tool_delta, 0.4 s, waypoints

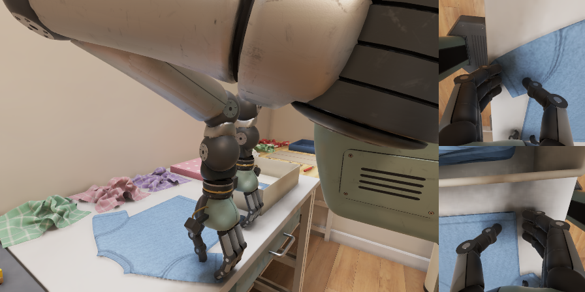R 75 334 655, 0 100 1, 84 1 -55, 35, tips 0 -27 145, 23 26 146, 0 26 146, -23 26 146. L 5 333 453, 0 100 -1, -83 0 55, 35, tips 0 28 145, 23 -25 146, 0 -25 146, -23 -25 147. Base. Camera 352, 1 19 98, 100 -5 0

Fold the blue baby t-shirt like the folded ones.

R501497502499500500491t500504500i500496500m500496500r500496500 L499503502500500500491t500495500i500504500m500504500r500505500 B500500500
